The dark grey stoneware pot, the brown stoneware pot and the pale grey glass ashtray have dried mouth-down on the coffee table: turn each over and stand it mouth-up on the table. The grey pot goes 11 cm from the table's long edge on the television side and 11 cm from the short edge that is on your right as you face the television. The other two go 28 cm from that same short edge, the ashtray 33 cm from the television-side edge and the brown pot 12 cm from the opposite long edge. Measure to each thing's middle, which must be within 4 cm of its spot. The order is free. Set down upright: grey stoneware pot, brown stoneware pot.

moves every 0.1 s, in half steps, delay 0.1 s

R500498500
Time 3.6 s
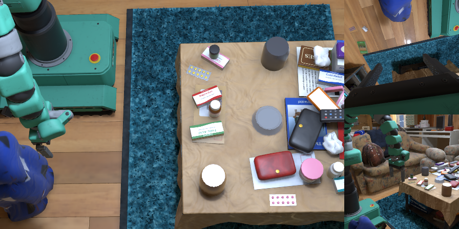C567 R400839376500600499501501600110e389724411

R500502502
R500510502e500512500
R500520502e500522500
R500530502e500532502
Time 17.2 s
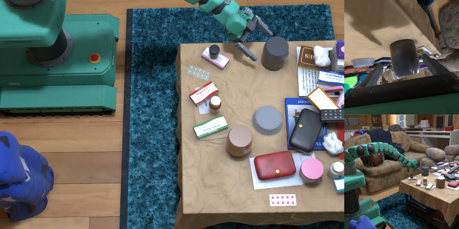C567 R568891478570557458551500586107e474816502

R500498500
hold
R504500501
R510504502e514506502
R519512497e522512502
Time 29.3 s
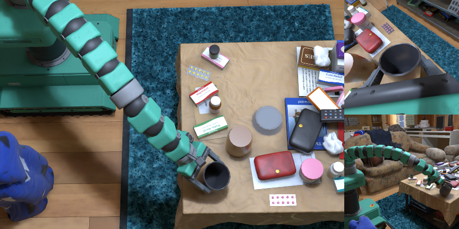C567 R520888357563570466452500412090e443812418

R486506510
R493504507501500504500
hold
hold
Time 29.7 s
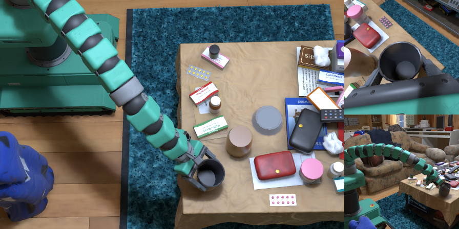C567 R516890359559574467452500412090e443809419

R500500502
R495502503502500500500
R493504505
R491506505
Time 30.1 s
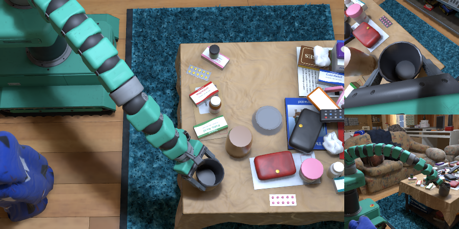C567 R516890359559574467452499412090e443809419

R489506506
R489506506
R491502505
R493500503
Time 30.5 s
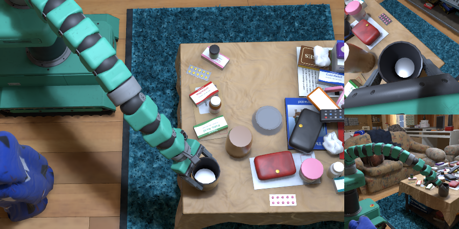C567 R514892360559574468452500412090e442808419

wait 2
R498498498
hold
R500496500
R500496500
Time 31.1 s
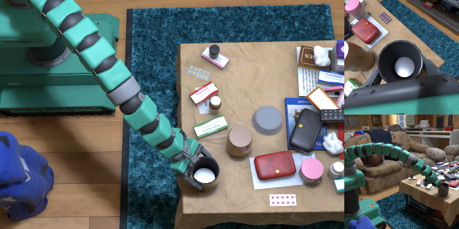C567 R513892361559574468452500412090e441808419

hold
hold
R500496500
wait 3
R500496500500500500520
R500498500
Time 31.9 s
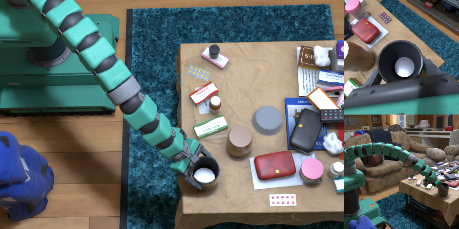C567 R513892361559574468452500412090e441808419

hold
hold
hold
R498492500
R494486499
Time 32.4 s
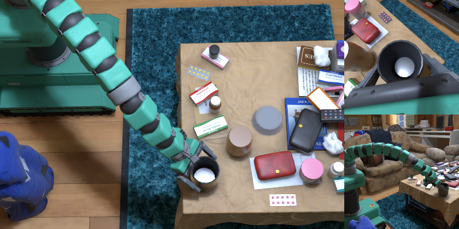C567 R513892361559574468452500412110e441808419

R490476500
R487464504
R488452512
R490448523500498498500
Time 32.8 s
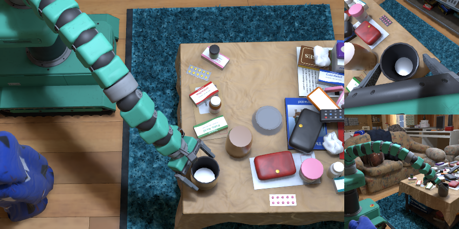C567 R511886361559574467452500412110e440803419

R500448535
R513448543498496498500
R532466562499494496500e512470545
R543476570497494493500e515488551
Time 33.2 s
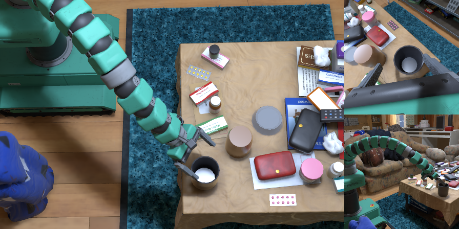C567 R512877367561573468453500412110e440792424

R551490578497494493500e519506556
R553504578497494493500
R547520569497494491500
R539530557497492491500
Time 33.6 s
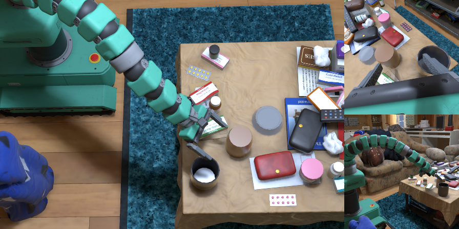C567 R524875384565569468457499410110e444792435

R527542541497492491500
R520552528497492491500
R511550516497494491500
R508546512499494492500
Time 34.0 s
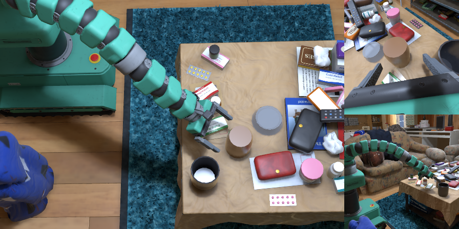C567 R529885392570564470461500408110e443803438

R503532507499496494500
R502522502499498496500
R500508500
hold
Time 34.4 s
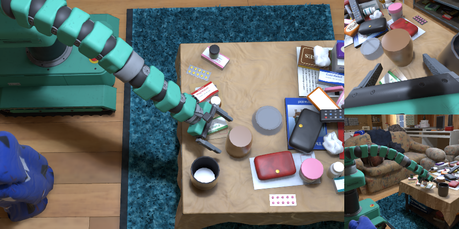C567 R530891394573562471463500407110e440813436

hold
hold
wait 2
R500500500
hold
